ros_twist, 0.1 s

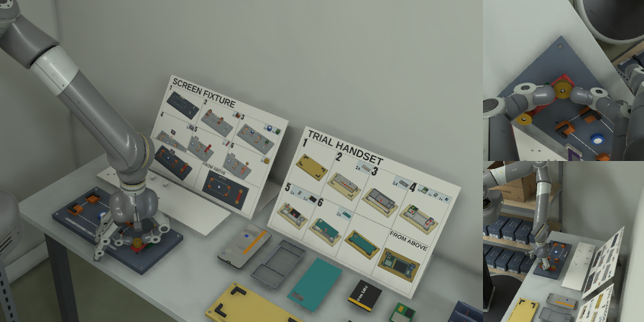R 428 -154 48, 0 -1 -100, -50 86 0, 18, tips 0 -23 157, 30 95 177, 0 18 159, -30 94 177. Base. Camera -378 -623 964, 79 21 -58, 31 -95 8

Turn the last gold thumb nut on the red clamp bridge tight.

twist: {linear: {x: 0.001, y: 0.002, z: 0.021}, angular: {x: 0.00, y: 0.00, z: 0.00}}
gripper: {position: 0.022}
thumb: {thumb_x: 0.000, thumb_y: -0.016, thumb_z: 0.001}
index: {index_x: 0.000, index_y: 0.000, index_z: 0.000}
middle: {middle_x: 0.000, middle_y: 0.012, middle_z: 0.002}
ring: {ring_x: 0.000, ring_y: 0.000, ring_z: 0.000}
cmd_vel: {linear: {x: 0.000, y: 0.000}, angular: {z: 0.00}}
